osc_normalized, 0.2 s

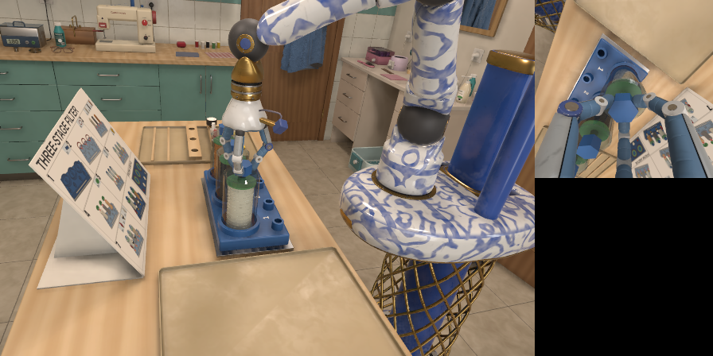R 483 -2 197, -1 1 -100, 100 8 -1, 30, tips 0 -23 146, 19 11 145, -20 12 146. Base. Camera 648 661 552, -28 -83 -49, -96 27 9

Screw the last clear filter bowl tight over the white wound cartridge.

[0.001, 0.000, -0.002, 0.001, 0.001, -0.536, 0.78, 0.000, -0.023, 0.014, 0.026, 0.016, 0.025, -0.028, 0.012, 0.025, 0.000, 0.000, 0.000]
